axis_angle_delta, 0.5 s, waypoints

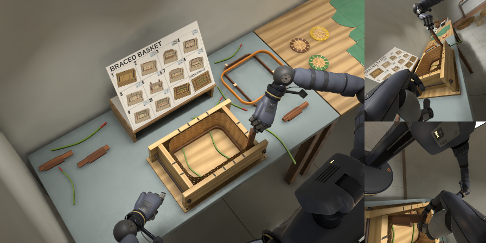R 461 -142 1034, 28 28 -92, -71 71 0, 8, tips 16 30 125, 15 62 126, 7 45 62, -11 43 56, -21 38 54. L 440 315 962, 14 -27 -95, -40 86 -31, 9, tips 18 -30 107, 18 -64 108, 6 -43 74, -10 -40 66, -22 -39 59. Base. Camera -31 555 2410, 42 -30 -86, -59 -81 0

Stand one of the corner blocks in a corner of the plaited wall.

right position: -0.1 -0.2 -1.2; rotation: -0.70 0.71 -0.01 4.1; gripper: 0.0; thumb: 0.2 1.8 -0.5; index: 0.3 -1.7 -0.6; middle: 0.0 0.0 0.0; ring: 0.1 -0.1 0.0; little: 0.1 0.1 0.0
left position: 0.0 0.0 0.0; rotation: 0.04 0.68 -0.73 0.6; thumb: 0.0 0.0 0.0; index: 0.0 0.0 0.0; middle: 0.0 0.0 0.0; ring: 0.0 0.0 0.0; little: 0.0 0.0 0.0
base: 0.0 0.0 0.0
